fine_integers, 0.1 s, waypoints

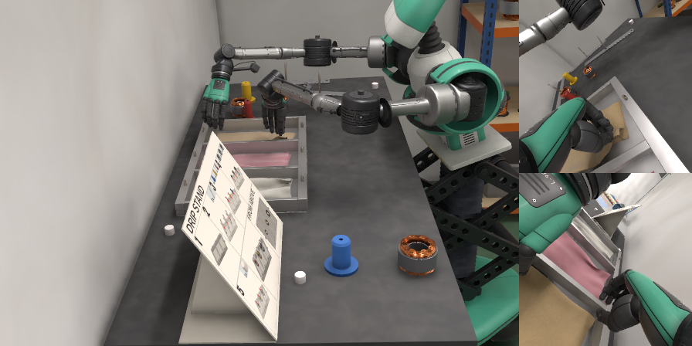R 712 -136 93, 19 7 -98, 19 98 11, 14, tips 15 32 124, 21 61 125, 4 61 125, -13 62 122, -27 64 109. L 525 -116 54, 1 -1 -100, 19 98 -1, 0, tips 15 -40 124, 21 -52 126, 4 -52 125, -13 -51 122, -28 -53 109. Base. Camera 769 1659 845, -8 -88 -46, -99 13 -7
71231,-13564,9254,3004,29415,1319,1423,1498,3209,12395,2111,6143,12499,411,6120,12513,-1272,6182,12166,-2748,6398,10912,52528,-11613,5417,2955,31176,-103,0,1535,-3977,12422,2086,-5195,12602,412,-5246,12524,-1267,-5136,12196,-2776,-5333,10930,0,0,0

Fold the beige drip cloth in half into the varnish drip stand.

71206,-13567,9204,3005,29414,1321,1381,1498,3186,12398,2102,6049,12505,458,6077,12527,-1269,6119,12165,-2743,6417,10915,52419,-11722,4974,2955,31230,-418,0,1539,-4209,12403,2075,-5043,12547,412,-5072,12515,-1267,-5126,12197,-2763,-5392,10923,17,14,-1
